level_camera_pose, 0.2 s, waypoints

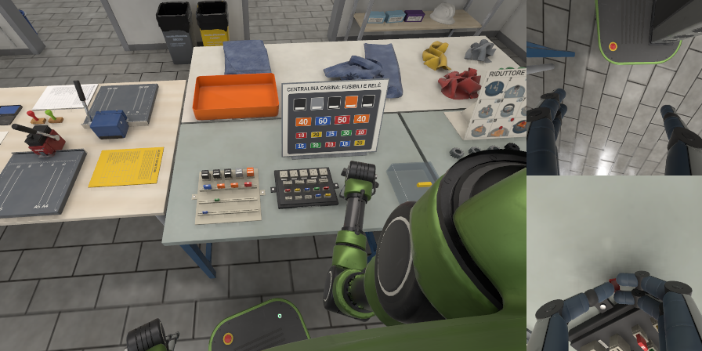R 328 840 481, 0 100 0, -43 0 -91, 0, tips 0 -9 130, 12 11 132, -12 6 130. L -272 935 -69, -4 100 3, 24 4 -97, 126, tips 0 75 145, 12 -74 147, -12 -74 147. Base. Head -21 56. Camera 1655, 0 83 56, 100 0 0
R582710370500600500457500409000t500500500i500500500m500500500 L432734233496600503524504403126t500500500i500500500m500500500 B500500500 E500500

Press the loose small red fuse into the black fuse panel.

R582707370500600500457500409000t500504498i500494497
